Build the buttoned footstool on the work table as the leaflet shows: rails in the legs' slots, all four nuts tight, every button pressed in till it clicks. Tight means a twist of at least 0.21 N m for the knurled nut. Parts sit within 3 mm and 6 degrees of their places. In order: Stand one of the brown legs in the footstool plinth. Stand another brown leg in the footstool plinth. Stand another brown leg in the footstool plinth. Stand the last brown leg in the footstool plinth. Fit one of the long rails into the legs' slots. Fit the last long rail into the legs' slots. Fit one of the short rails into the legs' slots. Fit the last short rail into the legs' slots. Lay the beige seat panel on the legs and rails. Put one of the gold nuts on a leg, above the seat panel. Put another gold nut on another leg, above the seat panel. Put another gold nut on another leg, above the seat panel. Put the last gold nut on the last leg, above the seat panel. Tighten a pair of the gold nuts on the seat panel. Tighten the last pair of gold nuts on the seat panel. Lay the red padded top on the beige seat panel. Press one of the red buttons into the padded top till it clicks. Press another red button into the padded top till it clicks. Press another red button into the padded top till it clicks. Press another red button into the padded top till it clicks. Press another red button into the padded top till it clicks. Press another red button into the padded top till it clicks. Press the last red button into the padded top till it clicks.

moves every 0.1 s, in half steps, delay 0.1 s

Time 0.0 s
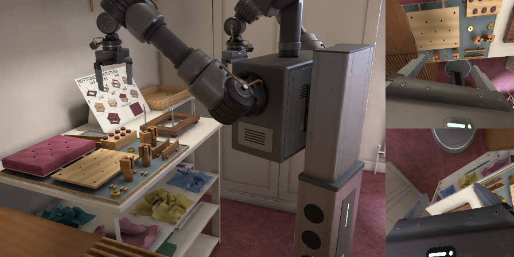C520 R540576590499600500431500428110e591499629 L431568548500600500569500572110e455500491

hold
L504500495
L514500488
L527498476e506482464
L541498464e515470448
L556498451e512474433
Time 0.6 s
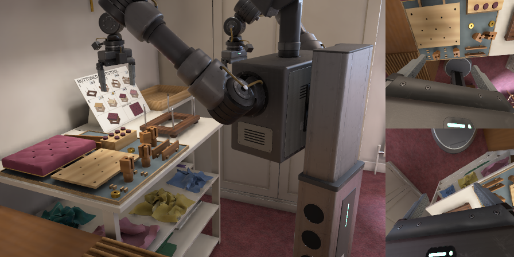C520 R540576591500600500431500428110e591499629 L434568545500600500569500572110e456499487

L569498442e502486423
L574500435e498494421
L576500434e497498423
L568500440e500500434
L557498450e503500449
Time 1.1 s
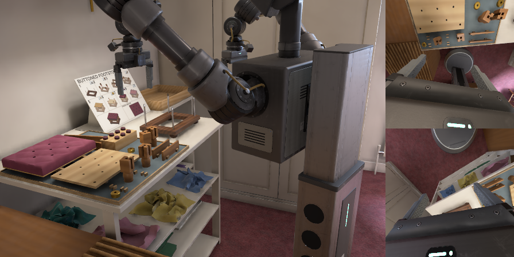C520 R540576590500600500431500428110e591499629 L454568527499600501569500572110e457495464

L543498464
L528500478
L514500488
hold
hold
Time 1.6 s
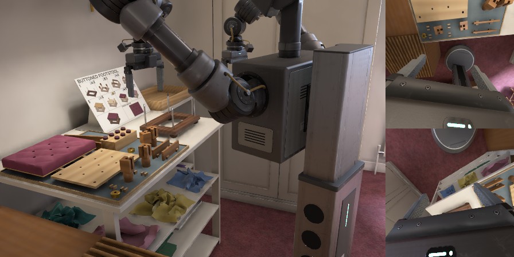C520 R540576590500600500431500428110e591499629 L461568522500600500569500572110e457495458

L501500502
R500496500 L501496502
R500484500e500484500 L500484500e500482500
R500470500e498468501 L500470500e500466500
R502456499e500456500 L502458499e500456500
R502448499e503452498 L502448499e503454500
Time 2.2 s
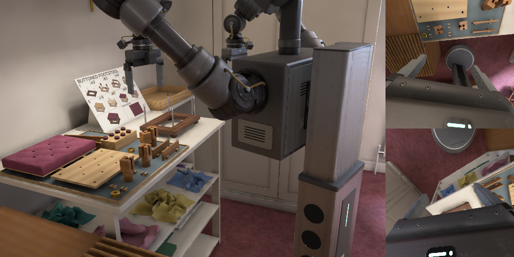C520 R540572591500600500431500428110e591493629 L461564522500600500569500572110e457489458

R500448500e503452498 L500446500e504454499
R500452500e502456499 L500452500e503456500
R500456500e500458500 L500458500e500458500
R500460500e500458500 L500460500e500458500
R500458500e500458500 L500458500e500458500
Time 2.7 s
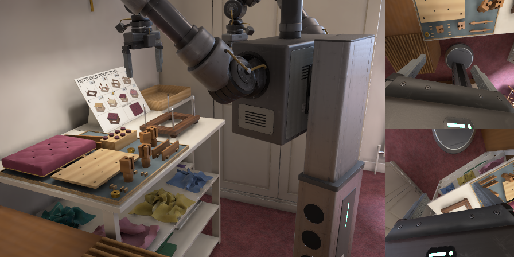C520 R540559590499600500431499428110e591481628 L461551522500600500569500572110e458477458

R500460500e498460501 L500460500e498460501
R500460500e498460501 L500460500e498460501
R500460500e500460500 L500460500e500458500
R500464500e498462501 L500464500e497460500
R500476500e495468503 L500476500e494468502
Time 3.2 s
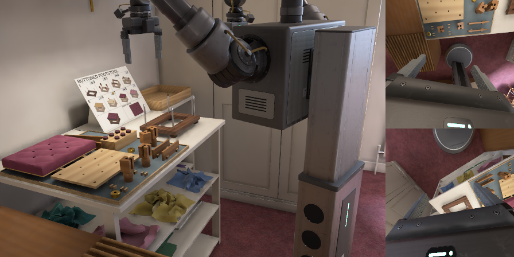C520 R540548590499600500431499428110e591470628 L461540522500600500569500572110e458466458

hold
L500498500
hold
hold
hold
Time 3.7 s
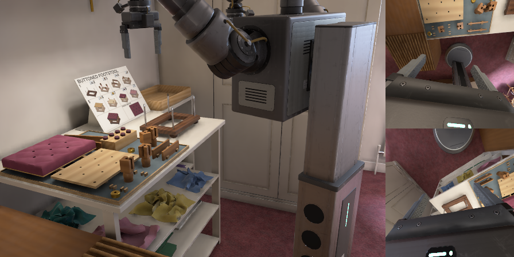C520 R540546591500600500431500428110e590469629 L461538522500600500569500572110e457465458

R506504508500506500500 L499508498500504500460
R511512519500514500500e519500506 L494520499500508500460
R518524536500526500500e532502511 L490536500500514500460
R526532550500538500500e538514522 L486550498500522500464
R533542565500548500500e544530535 L483566497500528500500
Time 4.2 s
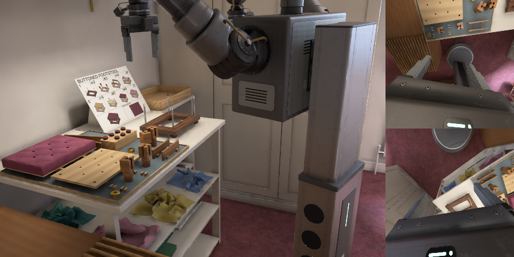C520 R543550596500600500422500438110e596470632 L459543521500600500575500567075e454468459

R539550576500556500500e553528534 L480578497500532500500
R542556583500564500500e559532535 L478584496500534500500
R544556587500566500500e557542538 L477586495500536500500
R546558585502566499500e557554543 L477586495501536502500
R548558586502566499500e557556536 L477588495501536502500
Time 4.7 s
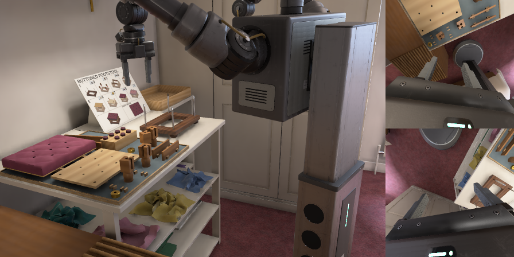C520 R552562614500600499402500482110e608478640 L454562520500600500590500544060e446477461

R548558586502566499500e559556532 L477586495500536500500
R547556584503566500500e558556527 L477586495500536500500e465562510
R547556580503564500500e555556522 L477586495500536500500e461574508
R546554575502560499500e552552518 L477588495501536502500e467570506
R539546566500552500500e542544512 L477588495501538502500
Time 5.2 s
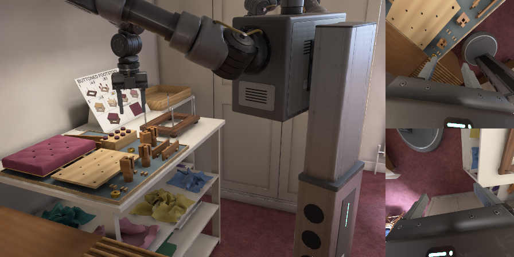C520 R566579639500600500411500546110e626496649 L447588519500600499600500509060e435497464

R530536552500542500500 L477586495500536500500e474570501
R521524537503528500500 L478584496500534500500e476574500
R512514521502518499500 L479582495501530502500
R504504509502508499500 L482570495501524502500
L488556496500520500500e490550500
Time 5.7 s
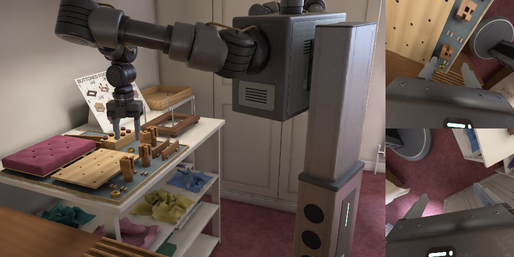C520 R572587649500600500428500569110e631501650 L442609518500600500598500480060e431511466

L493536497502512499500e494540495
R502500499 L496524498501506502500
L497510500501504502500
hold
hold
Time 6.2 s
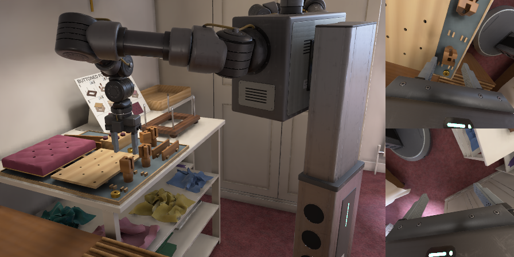C520 R572587649500600500429500570110e631501650 L440618518500600500595500469060e429519466

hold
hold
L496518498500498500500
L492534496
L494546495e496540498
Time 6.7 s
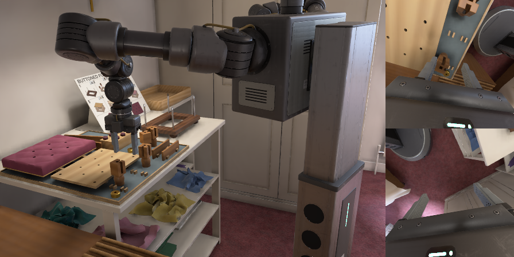C520 R573587649500600500429500570110e631501650 L440621517500600500595500470060e429521466

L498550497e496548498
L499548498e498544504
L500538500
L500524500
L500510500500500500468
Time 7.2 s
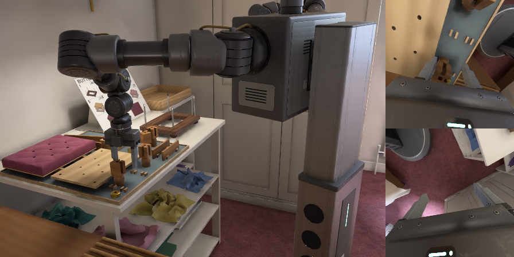C520 R572587649500600500429500570110e631501650 L439632517500600500595500470060e429530466

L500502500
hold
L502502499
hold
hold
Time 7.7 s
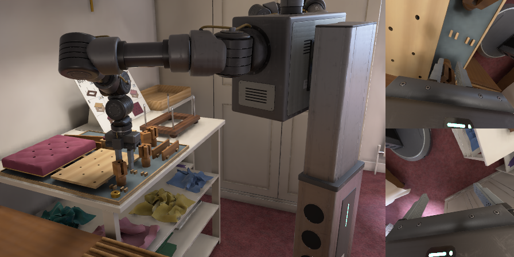C520 R572587649500600500429500570110e631501650 L439633517500600500595500470028e429531467

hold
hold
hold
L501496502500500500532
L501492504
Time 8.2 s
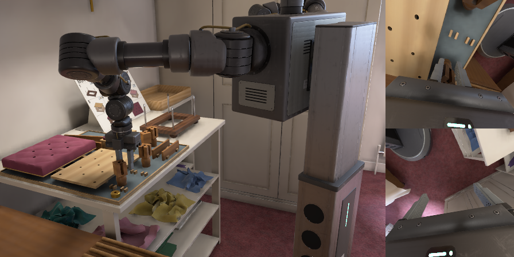C520 R572587649500600500429500570110e631501650 L439633517500600500595500470028e429531467

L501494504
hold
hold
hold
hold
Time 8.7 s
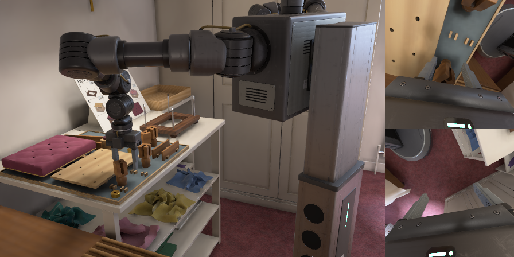C520 R572587649500600500429500570110e631501650 L439632517500600500595500470060e429530467

hold
L500490500
L500480500500502500500
L499466498500510500500
L497458492500520500500
L494452487500534500500
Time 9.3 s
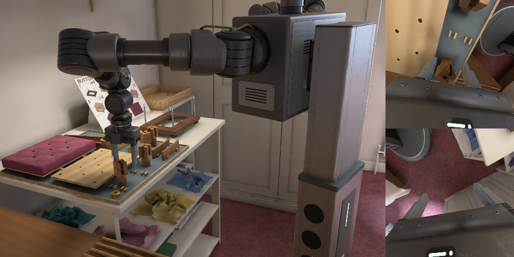C520 R572587649500600500429500570110e631501650 L439626517500600500593500463060e429526465

L491452484500546500500
L492462481500556500500e504470475
L491476480500558500500e505478479
L490490483500554500500e502488479
L492500486500542500500
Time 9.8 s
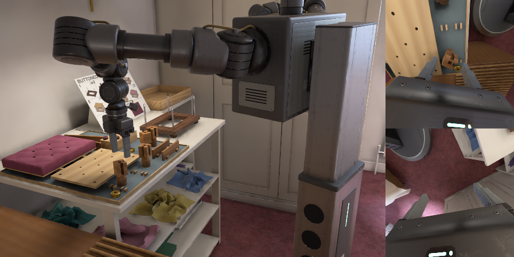C520 R573587649500600500429500570110e631502650 L437618513500600500569500428060e430521460

L493504490500530500500
L495506493500518500500
hold
hold
L501500502500500500500
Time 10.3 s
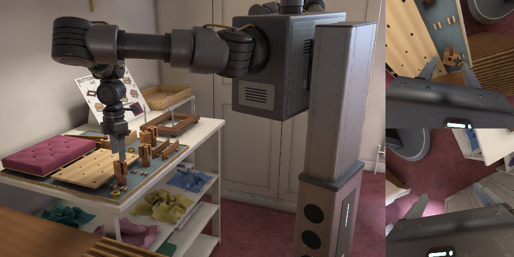C520 R572587649500600500429500570110e631501650 L435618511500600500553500415060e430521457

hold
L500500500
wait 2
L502516499
L502534499
L502548499
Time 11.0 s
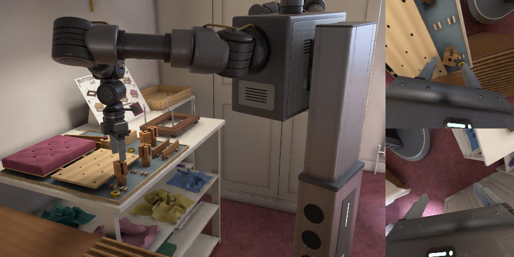C520 R572587649500600500429500570110e631501650 L435620511500600500553500415060e430522457

L499550498
L500546500
L500538500e499534506
L500524500e500526500
L500510500500500500468e500512500
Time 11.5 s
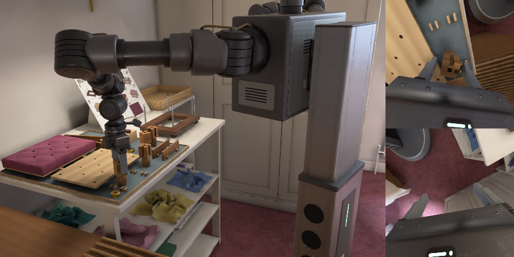C520 R572587649500600500429500570110e631501650 L436632511500600500553500415060e429531460

L500502500e500502500
Le500500500
hold
hold
hold
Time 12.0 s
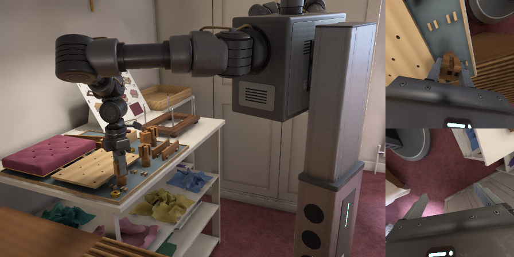C520 R572587649500600500429500570110e631501650 L435633511500600500553500415036e429531460

hold
hold
L500484500500500500490
L500464500
L500438500
L502420499
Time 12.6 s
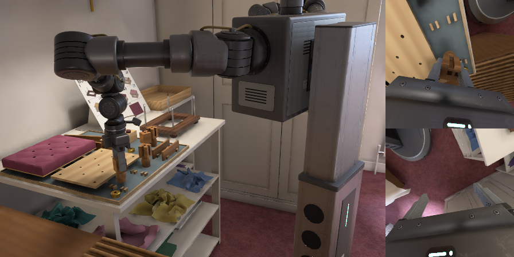C520 R572587649500600500429500570110e631501650 L435626511500600501553500415036e429527458

L502412499
L500414500
L500434500
L500456500
L500478500
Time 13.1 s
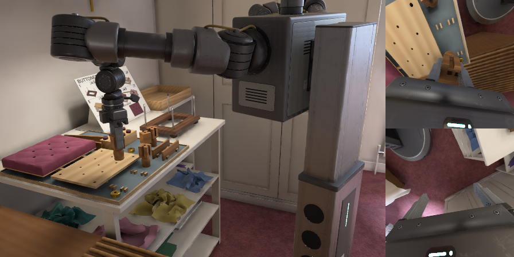C520 R573587649500600500429500570110e631501650 L436608511500600500553500415036e430519454

hold
hold
hold
B500500503
B500500507
B500500513
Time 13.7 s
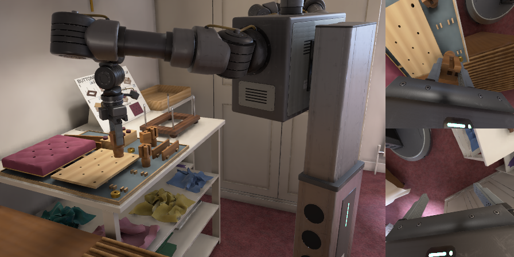C520 R572587649500600500428500570110e630501650 L435606510500600500554500416036e431517454

B500500518
B500500523
R497500500 B500500528
B500500534
L500500497 B500500539
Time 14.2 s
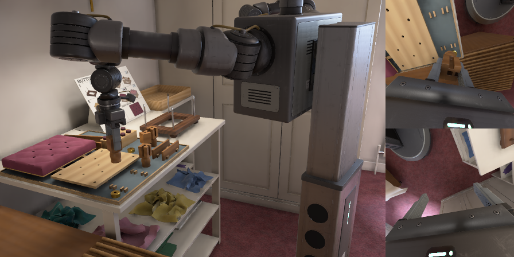C520 R558587648500600500422500563110e615501654 L435606496500600500562500421036e436517439

B500500543
B500500547
B500500552
B500500557
B500500560
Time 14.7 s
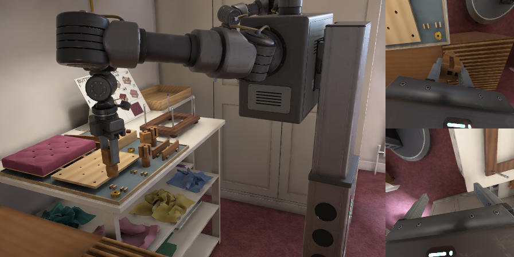C520 R532587641500600500412500548110e587501658 L439606470500600500575500434036e450517414

R499498498 B500500564
L500498497 B500500567
B500500571
B500500574
B500500576
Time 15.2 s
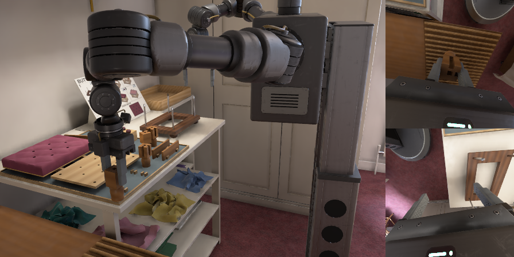C520 R501587626500600500404500526110e556501656 L450606438500600500588500452036e471517389

B500500579
R500500500 B500500581
B500500583
L502500499 B500500585
B500500586
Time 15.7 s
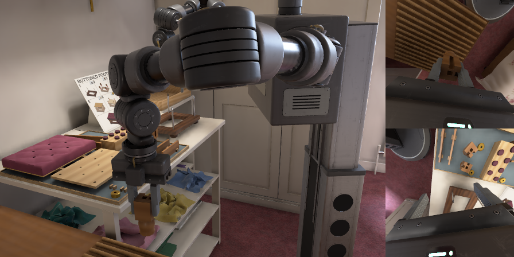C520 R465587593500600500400500493110e504501637 L478606399500600500599500484036e518517358

B500500587
B500500587
B500500588
B500500589
B500500589
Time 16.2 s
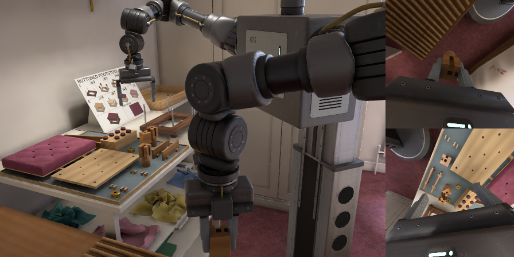C520 R442587551500600500408500462110e464501605 L517606371500600500599500516036e568517345

B500500587
B500500586
B500500586
B500500584
B500500582
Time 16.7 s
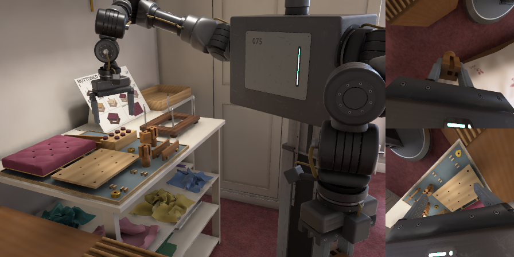C520 R434587505500600500425500434110e438501563 L562606358500600500588500547036e619517349

B500500579
B500500577
B500500575
B500500571
B500500568
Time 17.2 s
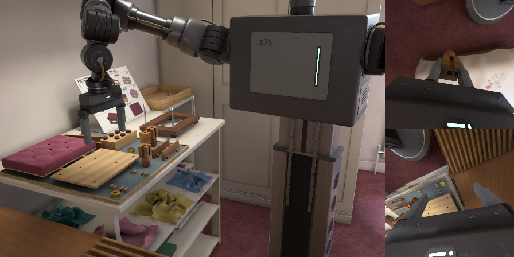C520 R439587464500600500446500416110e427501521 L603606359500600500572500569036e660517366

L498498501 B500500564
B500500560
B500500556
R500500503 B500500553
L500500500 B500500548
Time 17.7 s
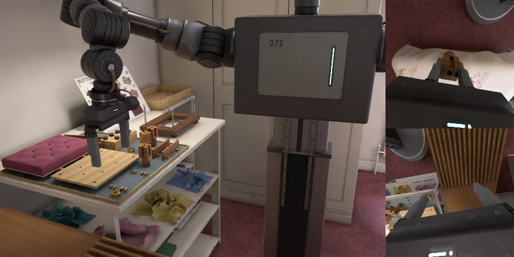C520 R450587436500600500464500407110e426501492 L632606366500600500556500583036e684517382

B500500544
B500500538
R498500501 L497498500 B500500534
B500500529
B500500524
